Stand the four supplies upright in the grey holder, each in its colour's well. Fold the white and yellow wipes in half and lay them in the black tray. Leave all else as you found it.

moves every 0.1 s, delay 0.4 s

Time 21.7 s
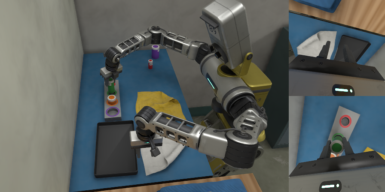C542 R456715518483597520576500565035e519661556 L505701389500600505401500488042e566636348

R500512500
R500513500
R500512500
R500507500
hold
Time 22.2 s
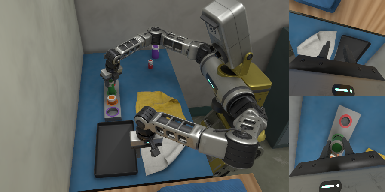C542 R456719518483597520576500565035e519663556 L505701389500600505401500488042e566637348

hold
R500501500500500500514
hold
hold
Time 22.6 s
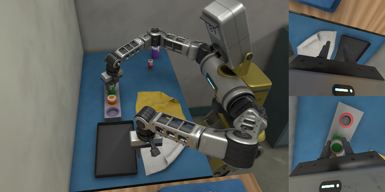C542 R456723518483597520576500565035e519664556 L505701389500600505401500488042e566636348

hold
R500493500
R500479500
R501465501
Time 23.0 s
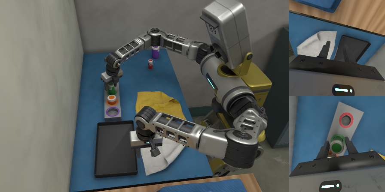C542 R456723518483596520576500565049e519665556 L505701389500600505401500488042e566637348

R503454503500500499500
R510459512499500499500e510483511
R522475527498500498500e521490526
R531489537497500497500
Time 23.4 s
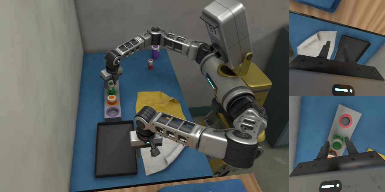C542 R456717518483596520576500565049e519663556 L505701389500600505401500488042e566637348

R533497540496500497500
R534500540497500497503
R534500541497500496500
R534500541497500496500
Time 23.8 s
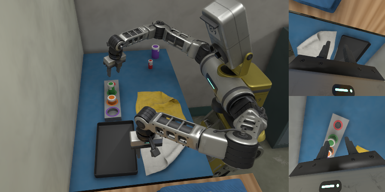C542 R463702526485597518576500565049e524657562 L505701389500600505401500488042e566637348

R534501540497500497500
R534500540497500497500
R534500541497500496500
R534500541496500496500
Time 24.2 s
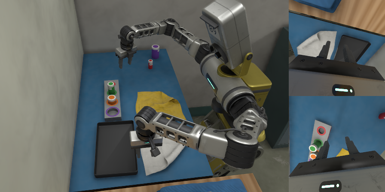C542 R479702544489599512576500565052e540660577 L505701389500600505401500488042e566637348

R534500541496501497500
R534501540497501497500
R534501540497500497500
R530509536498500497500e530513501
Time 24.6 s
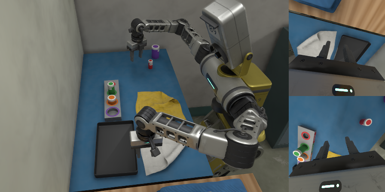C542 R494702562494600507576500565052e559665586 L505701389500600505401500488042e566637348

R523523528498500497500
R515531518
R507530508
R501522501
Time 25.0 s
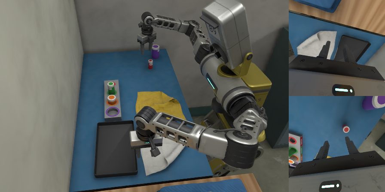C542 R509703580498600502576501565052e576670590 L505701389500600505401500488042e566637348

R499512500
R500504500
hold
hold
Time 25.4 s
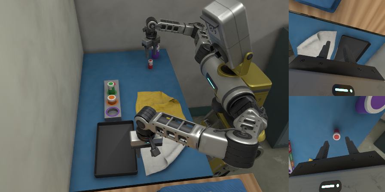C542 R515715586500600500576500565052e585673589 L505701389500600505401500488042e566636348

hold
R500508500
R500517500
R500523500
R500524500e502502500
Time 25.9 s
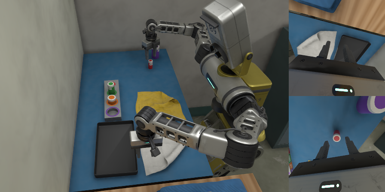C542 R515717586500600500576500565052e586673589 L505701389500600505401500488042e566636348

R500520500e502502500
R500514500e501501500
R500508500e501500500
R500505500e501500500
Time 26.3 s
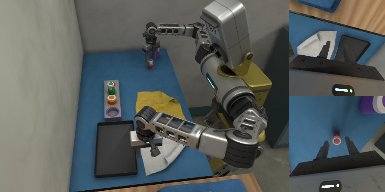C542 R515724586500600500576500565052e586673589 L505701389500600505401500488042e566636348

Re501500500
hold
hold
R500500500500500500493
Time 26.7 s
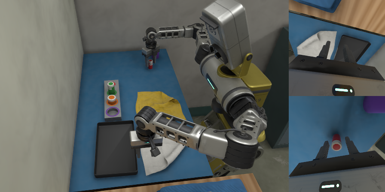C542 R515730586500600500576500565052e587674589 L505701389500600505401500488042e566637348

hold
R500500500500500500493
hold
R500500500500500500493
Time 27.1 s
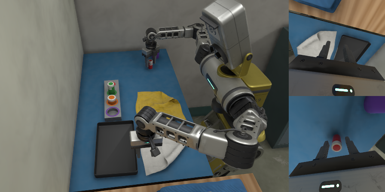C542 R515731586500600500576500565050e587674589 L505701389500600505401500488042e566637348

hold
R500500500500500500493
hold
R500500500500500500493
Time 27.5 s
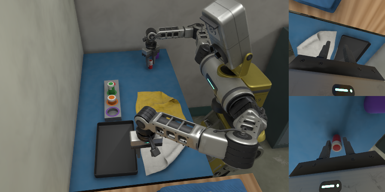C542 R515731586500600500576500565031e587674589 L505701389500600505401500488042e566637348

hold
R500493500
R500480500500500500504
R495470495
R486464488
